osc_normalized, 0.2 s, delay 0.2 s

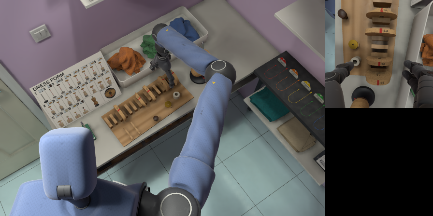R 905 -37 128, -4 3 -100, 70 72 0, 133, tips 0 -79 177, 15 77 178, -15 77 178. Base. Camera -58 -271 1668, 44 12 -89, 16 -99 -5

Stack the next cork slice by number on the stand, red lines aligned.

[-0.007, 0.004, -0.093, 0.000, 0.000, 0.000, -0.57, 0.000, 0.062, 0.000, 0.000, -0.054, 0.000, 0.000, -0.050, 0.000, 0.000, 0.000, 0.000]
